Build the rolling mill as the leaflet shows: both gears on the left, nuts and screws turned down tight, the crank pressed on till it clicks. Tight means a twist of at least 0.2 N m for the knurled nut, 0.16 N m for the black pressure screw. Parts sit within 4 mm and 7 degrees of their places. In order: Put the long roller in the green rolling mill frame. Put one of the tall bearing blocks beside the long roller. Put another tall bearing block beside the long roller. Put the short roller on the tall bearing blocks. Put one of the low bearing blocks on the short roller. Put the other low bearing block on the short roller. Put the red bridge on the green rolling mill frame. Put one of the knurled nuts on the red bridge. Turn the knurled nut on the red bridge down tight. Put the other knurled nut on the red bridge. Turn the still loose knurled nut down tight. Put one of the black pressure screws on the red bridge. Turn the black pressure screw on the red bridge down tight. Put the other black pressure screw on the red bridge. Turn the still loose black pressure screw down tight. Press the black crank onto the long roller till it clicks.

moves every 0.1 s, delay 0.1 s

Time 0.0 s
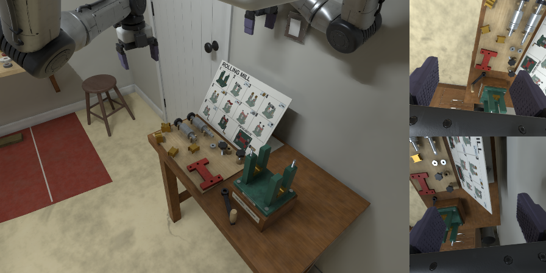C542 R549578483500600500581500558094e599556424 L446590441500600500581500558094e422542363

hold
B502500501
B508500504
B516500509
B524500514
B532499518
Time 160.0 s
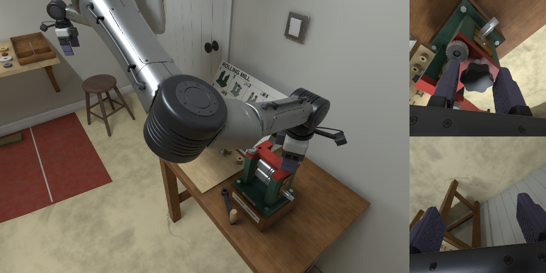C542 R338622543500600500489500599094e414601558 L557626365501600501482501402046e491555322

L500500500500446500500
L500500500500445500500
L500500500500445500500
L500500500500445500500
L500500500499445500500e502498500
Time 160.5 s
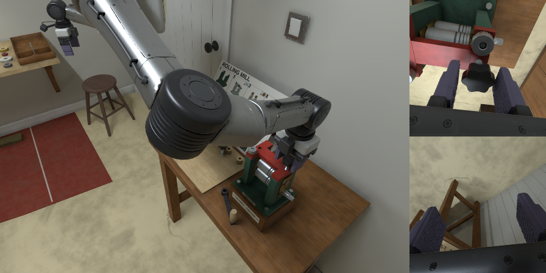C542 R338622543500600500489500599094e414601558 L557626365500600502572501430046e492552322

L500500500499445500500
L500500500500445499500
L500500500500445499500
L499500500500446500500
L500500501500446500500e500502501
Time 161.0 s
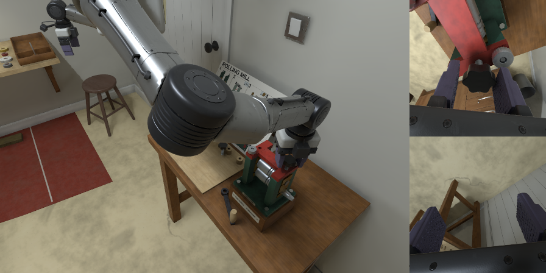C542 R338622543500600500489500599094e414601558 L556626365500600501598500521046e493550322

L501500500500445499500e497506501
L500501500500449499460
L500500499500467500460
L500500499500487500460
L500500500500498500460
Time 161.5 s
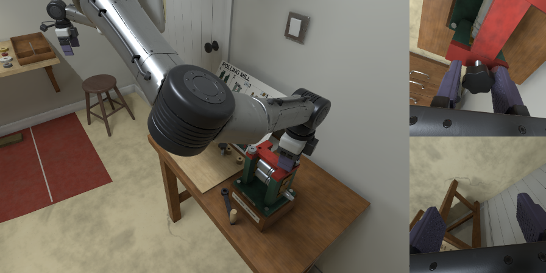C542 R338622543500600500489500599094e414601558 L557626365500600501562499578037e493551323

L499500499500500500490
L499500499500500500490
L499500499500500500490
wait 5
L499500499500524500500
L499500499500547500500
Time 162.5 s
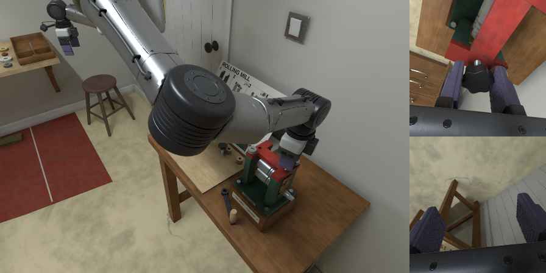C542 R338622543500600500489500599094e414601558 L557627365500600501570499571036e493551323

L499500499500558500500
L499500499500559501500e496507500
L499500499500560501500
L499500499500560501500
L499500499500559501500
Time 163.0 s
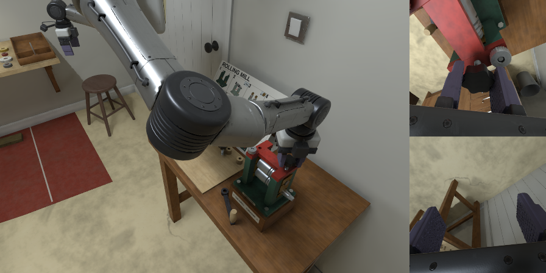C542 R338622543500600500489500599094e414601558 L557627365501600501597500475036e492554323

L499500499500559501500
L499500499500559501500e496507501
L498500499500559501500
L498500499501559501500
L498500499501559501500
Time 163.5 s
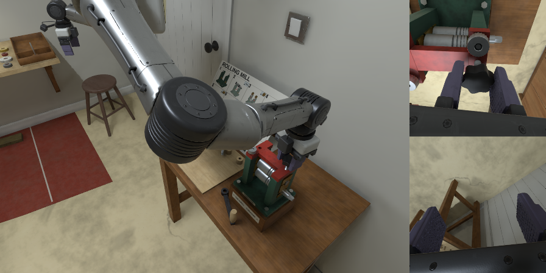C542 R338622544500600500489500599094e414601558 L557627365501600500528500404036e490557323

L498500500501559501500
L499500500501559501500e495508501
L498500500501559501500
L498500500501559500500
L498500500501559500500
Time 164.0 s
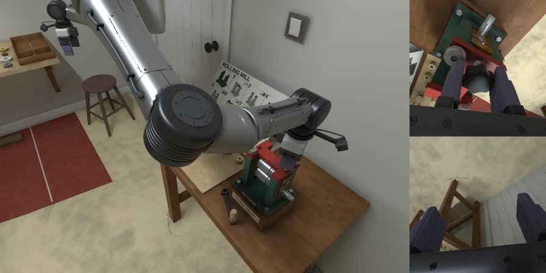C542 R338622543500600500489500599094e414601558 L557627365500600500430500428036e489560324

L499500500501559500500
L499500500500559500500e499500500
L499500500500555500510
L499500500500536500509
hold
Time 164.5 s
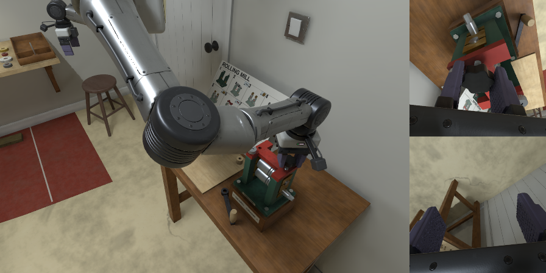C542 R338622543500600500489500599094e414601558 L557627365500600500401500513036e488561324

L499500500500503500500
hold
hold
L500500500500496500500
L500500500500478500500
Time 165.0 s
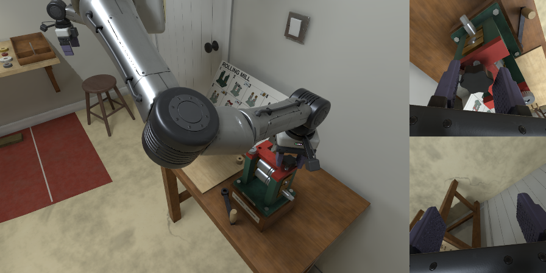C542 R338622543500600500489500599094e414601558 L557627365500600500401500514045e488561324

L500500500500458500500
L500499500500447500500
L500499500500445500500
L500500500500445500500
L500500500500445500500e502497499
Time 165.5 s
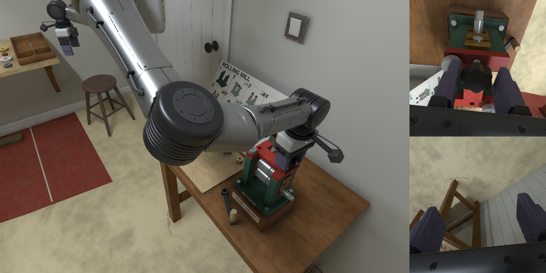C542 R338622543500600500489500599094e414601558 L556627365500600500426500433045e490558323

L500500500500445500500
L500500500500445500500
L501500500500445500500
L500500500500446500500
L500500500500446500500
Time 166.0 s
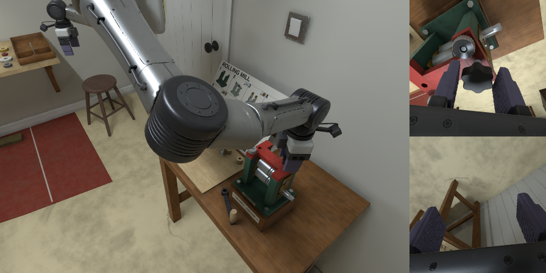C542 R338622543500600500489500599094e414601558 L557627365500600500515500401045e491555323

L500500500500445500500e501498500
L500500499500445500500
L500500500500445500500
L500499500500445500500
L500500500500446500500
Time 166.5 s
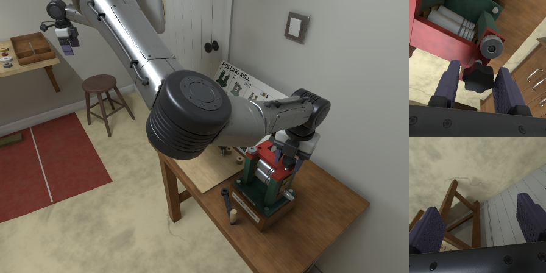C542 R338622543500600500489500599094e414601558 L557627365500600500591500458045e492553323

L500500500500446500500
L500500500500445500500
L500500500500445500500e501498500
L500500500500445500500
L500500500501445500500e498503500
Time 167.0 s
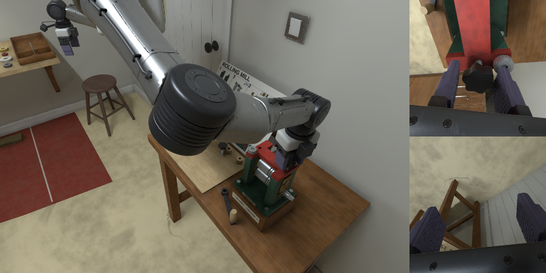C542 R338622543500600500489500599094e414601558 L556627365500600500586500552045e493551323

L501499500501445499500
L499501500500446500500
L500500500500449500500e501499500
L500500500500467500500
hold
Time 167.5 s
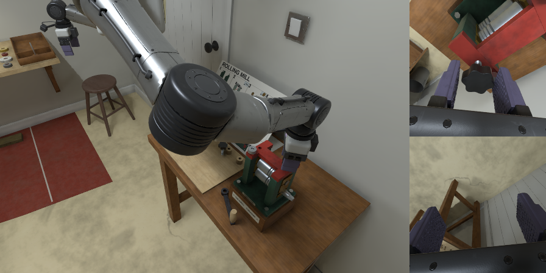C542 R338622543500600500489500599094e414601558 L556627365500600500516500599045e493551322

hold
L501500500500500500460
L501500500500500500460
L500500500500500500460
hold
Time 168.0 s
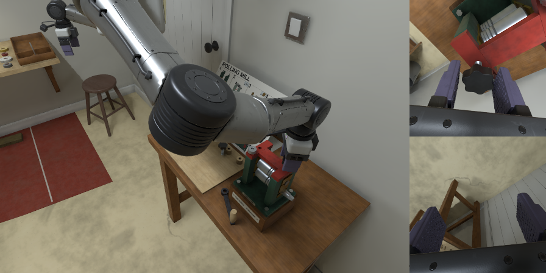C542 R338622543500600500489500599094e414601558 L557627365500600501514499599037e493551323

L500500499500500500463
hold
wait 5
L500500499500523500500
L500500499500545500500
L500500499500556500500
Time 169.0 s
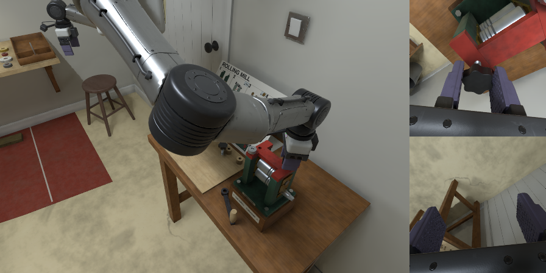C542 R338622544500600500489500599094e414601558 L557627365500600501534499594036e493551323

L500500499500556500500
L499500499500557500500e496506500
L499500499500557500500
L499500499500557501500
L499500499500557501500
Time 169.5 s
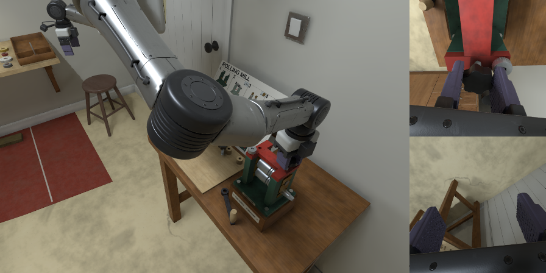C542 R338622544500600500489500599094e414601558 L557627365500600501597499522036e492554323

L499500499500557501500
L499500499500557501500e496507501
L499500499500557501500
L498500499500557501500
L498500499500557501500
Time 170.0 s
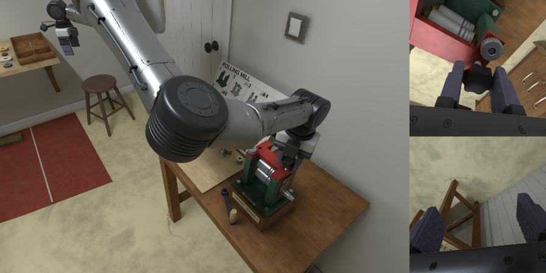C542 R338622544500600500489500599094e414601558 L557627365501600500571500430036e491556323

L498500499500557501500
L498500499501557501500e496507501
L498500499501557501500
L498500500501557501500
L498500500501557501500
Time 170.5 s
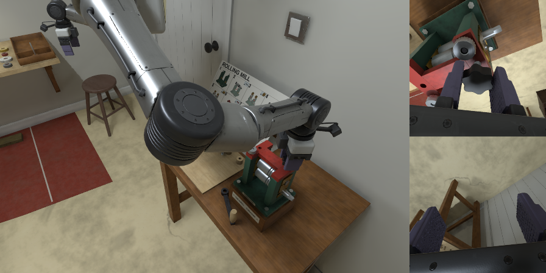C542 R338622543500600500489500599094e414601558 L557627365501600500478500402036e489559324

L498500500501557500500e495508501
L498500500501557500500e497504500
L498500500501557500500
L498500500500557500500
L498500500500557500500e499501500
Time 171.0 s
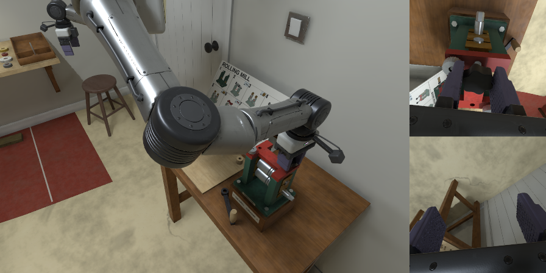C542 R338622543500600500489500599094e414601558 L557627365500600500406500466036e488562325

L499500500500557500500e501496498
L499500500500557500500
L499500500500553500510
L499500500500534500509
hold
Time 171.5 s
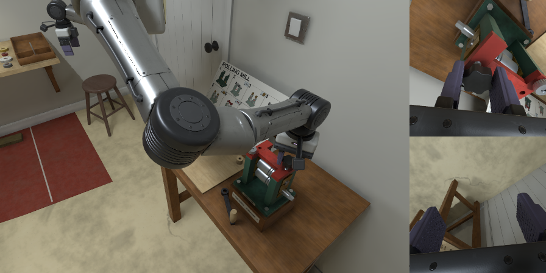C542 R338622543500600500489500599094e414601558 L557627365500600500419500558036e488562324

L499500500500502500500
hold
hold
L501499500500496500500
L500499500500477500500
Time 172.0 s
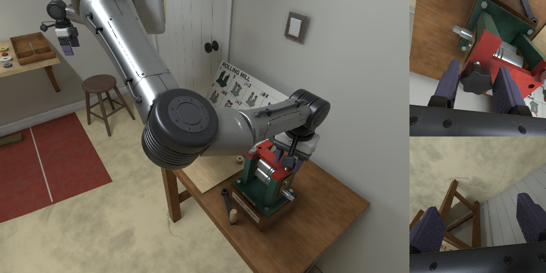C542 R338622543500600500489500599094e414601558 L556627365500600500421500562045e488562324

L500500500500456500500
L500500500500444500500
L500500500500441500500
L500500500500441500500
L500500500500442500500
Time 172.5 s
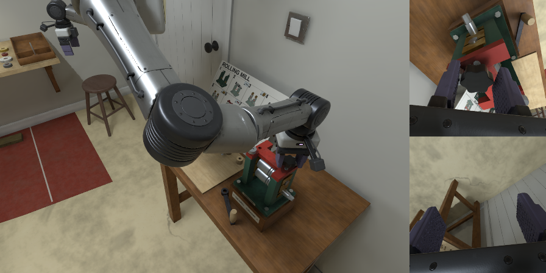C542 R338622543500600500489500599094e414601558 L556627365500600500401500483045e490558323

L500500500500442500500e502497500
L500500500500442500500
L500501500500441500500
L500500500500441500500
L500499500500442500500
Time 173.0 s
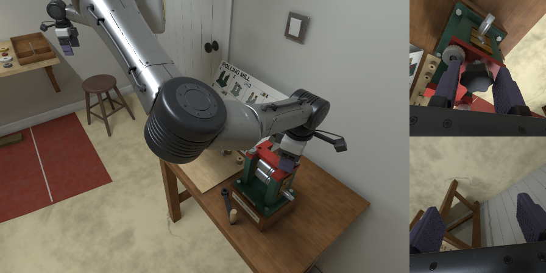C542 R338622543500600500489500599094e414601558 L557627365500600500465500406045e491555323

L500500500500442500500
L500500500500442500500
L500500500500442500500e501498500
L500499500500441500500
L500500500500441500500
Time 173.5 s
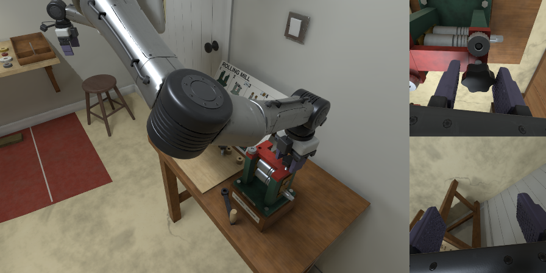C542 R338622543500600500489500599094e414601558 L557627365500600500563500423045e492553323

L500500500500442500500
L500500499500442500500
L500500500500441500500
L501500500500445500500e500501500
L500500500500465500500
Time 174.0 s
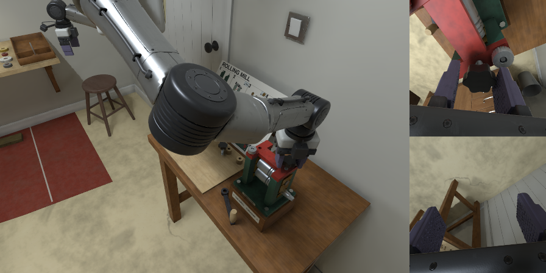C542 R338622543500600500489500599094e414601558 L557627365500600500599500516045e494551323

L499500500500486500500
hold
L501500500500500500460
L500500500500501500460
L500500501500501500460
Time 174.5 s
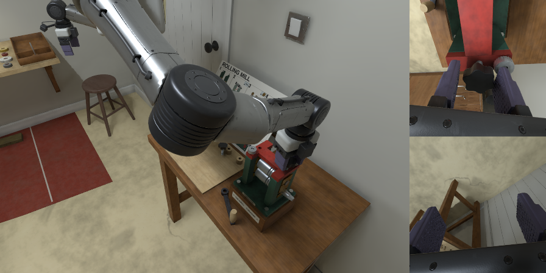C542 R338622543500600500489500599094e414601558 L557627365500600500593500537045e493551323

L500500500500500500460
L499500500500500500490
L499500500500500500490
L499500500500500500490
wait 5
L499500499500523500500
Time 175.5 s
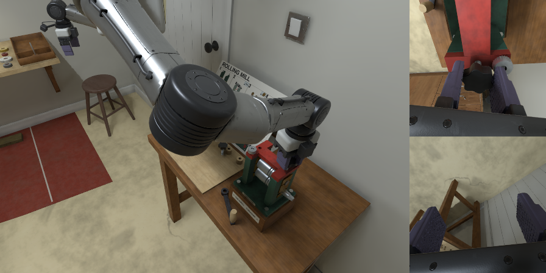C542 R338622543500600500489500599094e414601558 L557627365500600500593500537036e493551323

L499500499500547500500
L499500500500558500500
L499500500500559500500e495507500
L499500500500559500500
L499500499500559500500
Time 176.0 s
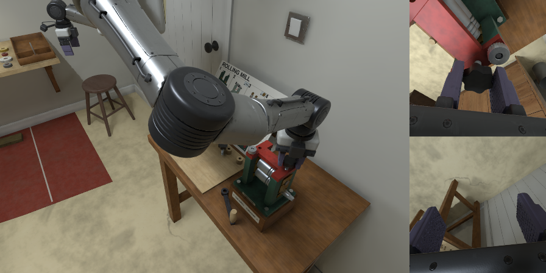C542 R338622543500600500489500599094e414601558 L557627365500600500590500456036e492554323

L499500499500559500500
L499500500500559500500
L499500500500559500500
L499500500500559500500e496507501
L499500500500559500500
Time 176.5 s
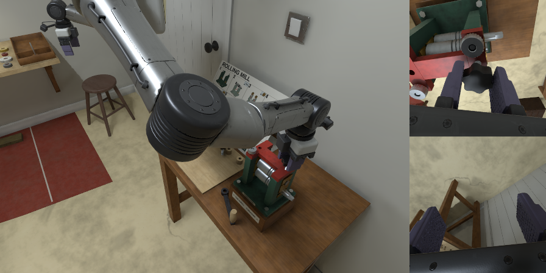C542 R338622543500600500489500599094e414601558 L557627365500600500507500400036e491556323

L499500499500559500500
L499500499500559500500
L499500500500559500500
L499500500500559500500e496509502
L499500500501559500500
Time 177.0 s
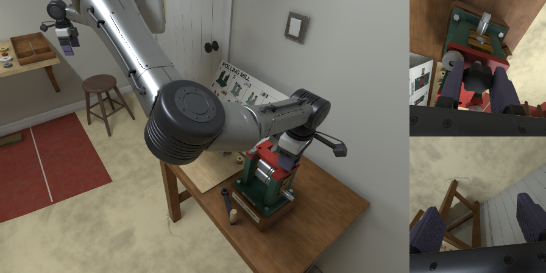C542 R338622543500600500489500599094e414601558 L557627365500600500417500444036e489559324

L499500500501559500500
L499500500500559500500
L499500500500559501500
L499500500500556500500
L499501499500538500490e496506501
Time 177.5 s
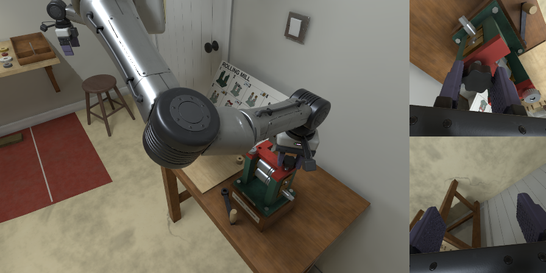C542 R338622543500600500489500599094e414601558 L557627365500600500409500542038e488562325

L499501500500516500490
L499501500500504501490
L499500500
L499500500500502500500
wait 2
L499500500500502500510
L499500500500502500509
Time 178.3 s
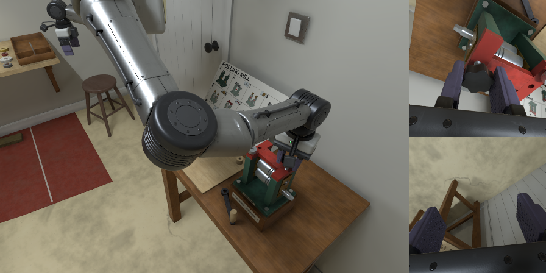C542 R338622543500600500489500599094e414601558 L557627365500600500421500561036e487563325

hold
hold
L501499500
L500491500
L499483501500499500506
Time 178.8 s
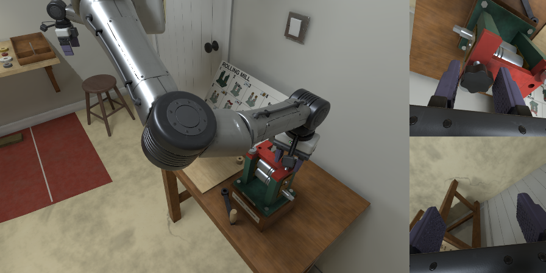C542 R338622543500600500489500599094e414601558 L556626365500600500422500562045e487563325

L496479507500495500500
L491481516500491500500
L488488521500491501500
L488496521500492500500
L491501517500488500500
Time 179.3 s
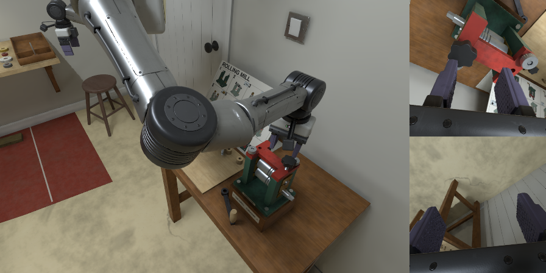C542 R338622543500600500489500599094e414601558 L552618373500600500415500552051e488561324

L492503514500481500500
L491505516500470500500
L488507521501461500500e502506505
L485510527500455501500
L483512531500454500500
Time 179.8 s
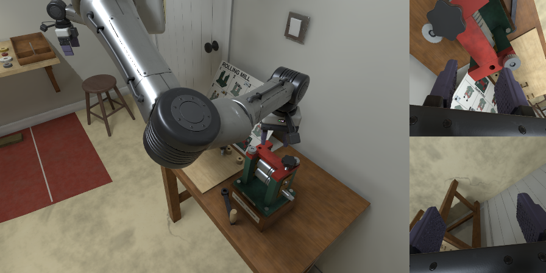C542 R338622543500600500489500599094e414601558 L547622383500600500400500498051e489563326

L482514533500453500500
L480516535500453500500
L478518538500452500500
L477519541500453500500
L478521539500453500500
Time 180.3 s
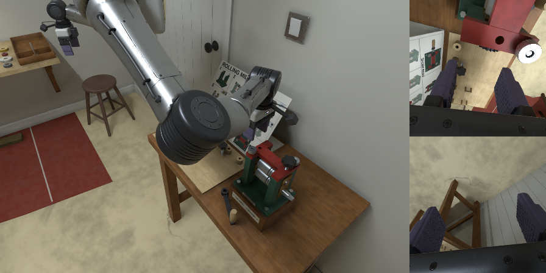C542 R338622543500600500489500599094e414601558 L536630402500600500436500424051e494568333

L479522538500453500500
L480522535500453500500e510514522
L481522532500453500500e510513522
L483522528500454500500e510510521
L486521525500457500500e511507520
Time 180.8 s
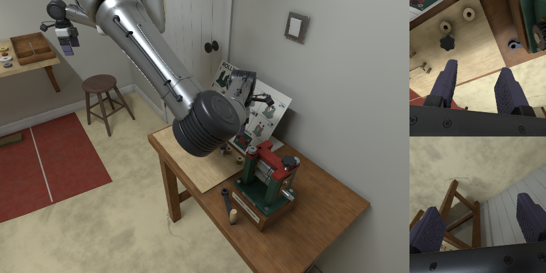C542 R338622543500600500489500599094e414601558 L526642419500600500514500401051e500574344

L490517519500465500500e509505517
L493514514500474500500
L494512511500482500500
L493514512500488500500
L490526517500489500500
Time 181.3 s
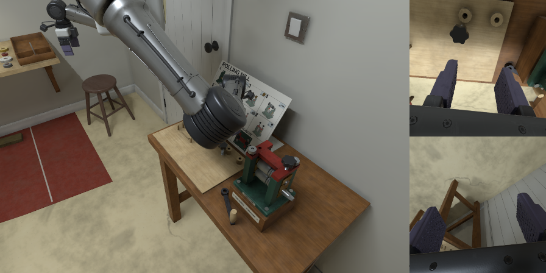C542 R338622543500600500489500599094e414601558 L522650427501600500556500417051e504577352

L488538520500487500500
L489541518501486501500
L494535511501488500500
L498524504500492500500
L499515502500495500500
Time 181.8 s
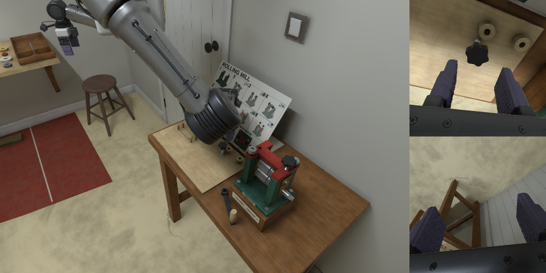C542 R338622543500600500489500599094e414601558 L518667434500600500572500431051e503584363

L500507501
hold
hold
L500506500
L500513500
L500520500499500500500
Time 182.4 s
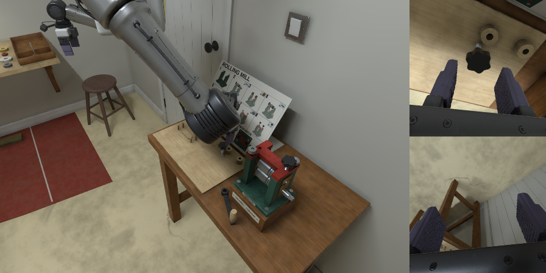C542 R338622543500600500489500599094e414601558 L518671435500600501573501432051e502586365

L501521500
L501517500
L500511500
hold
hold
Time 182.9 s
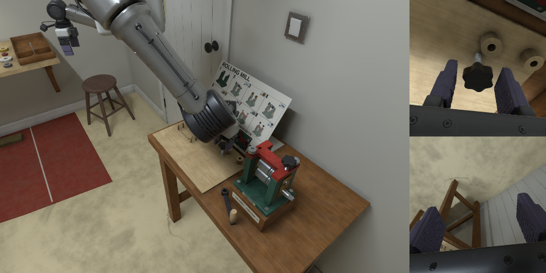C542 R338622543500600500489500599094e414601558 L518679434500600500573500432051e501589368

hold
L500500500500500500460
L500500500500500500460
L500500500500500500460
hold
L500500500500500500460
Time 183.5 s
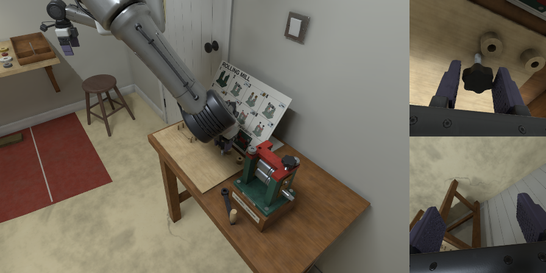C542 R338622543500600500489500599094e414601558 L518679435500600500573500432036e501589368

L500500500500500500464
hold
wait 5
L500491500500498500500
L500480499500494500500
L503463495500487500500e510482481
